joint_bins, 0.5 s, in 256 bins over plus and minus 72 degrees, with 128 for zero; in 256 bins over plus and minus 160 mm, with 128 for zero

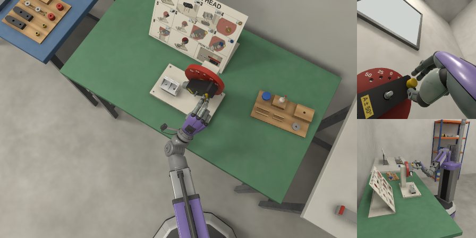R joints -19 72 89 42 74 -34, 738 85 248, 92 -40 2, -12 -23 97, 28, tips 14 25 121, 24 69 123, 6 67 122, -8 29 67, -17 31 59. Torso joints 669. Base. Camera 390 129 1201, 27 4 -96, 11 -99 -1

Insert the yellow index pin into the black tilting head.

126 127 120 129 130 127 110 128 126 128 128 129 128 128 130 128 128 130 134 128 128 134 128 128 128 128
